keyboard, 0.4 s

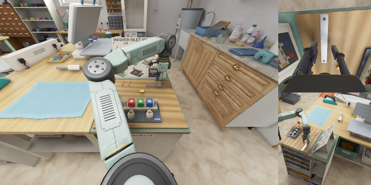R 139 375 516, 0 100 -1, -7 -1 -100, 44. Base. Head 0 43. Camera 433, 0 68 73, 100 0 0

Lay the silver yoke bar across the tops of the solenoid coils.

> d1 f7 w1
